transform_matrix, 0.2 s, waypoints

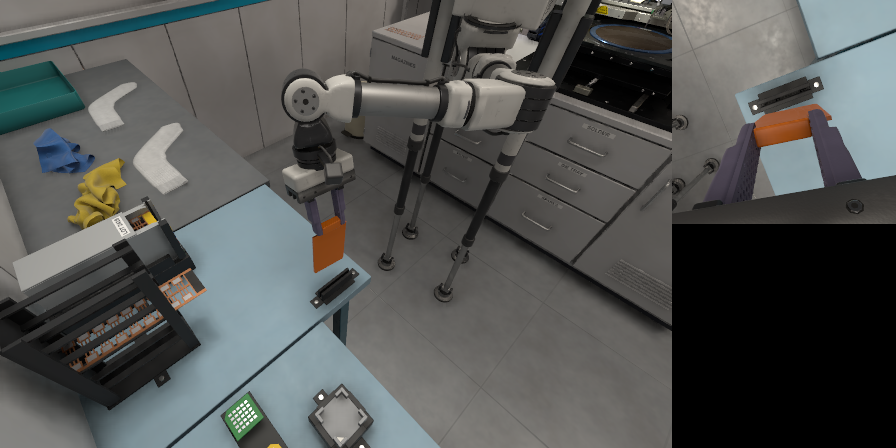R 841 -50 1075, 11 26 -96, 93 -36 1, 39. Base. Camera 1168 184 1519, -56 -37 -74, -56 83 1
matrix: 0.348 0.931 0.110 0.841 0.895 -0.364 0.259 -0.050 0.281 0.008 -0.960 1.075; gripper: 0.039
base: 0.000 0.000 0.000

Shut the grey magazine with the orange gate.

matrix: 0.486 0.860 0.157 0.841 0.828 -0.511 0.233 -0.076 0.280 0.017 -0.960 1.096; gripper: 0.000
